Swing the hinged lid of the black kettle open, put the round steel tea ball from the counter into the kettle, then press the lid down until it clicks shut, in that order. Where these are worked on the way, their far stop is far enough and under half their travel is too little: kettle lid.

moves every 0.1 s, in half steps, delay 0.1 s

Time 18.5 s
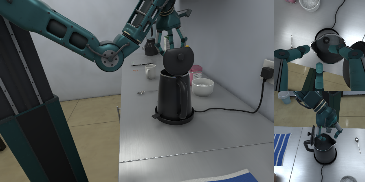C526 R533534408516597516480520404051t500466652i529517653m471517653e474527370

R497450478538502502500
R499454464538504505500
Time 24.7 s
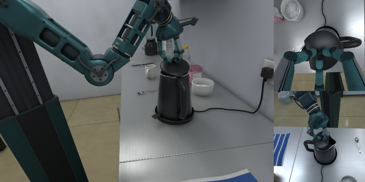C526 R534542399522597511443522421017t500484651i515509652m485509652e465536366

R496518512469500498500
R497516510474500499500
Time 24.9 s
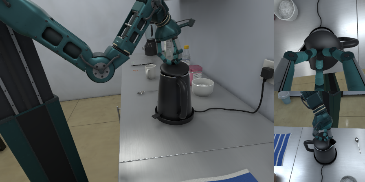C526 R533544401523597499443512419017t500484651i515509652m485509652e465535370

R497514507477500499500
R499512506480500500500
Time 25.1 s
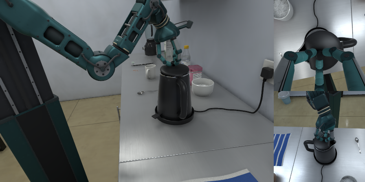C526 R533546402523597490443505418017t500484651i515509652m485509652e464535374

R498510504484500499500
R498508501492500499500
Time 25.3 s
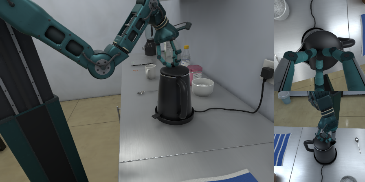C526 R533547402523596483443499418017t500484651i515509652m485509652e464534376

R499506498
R498504497
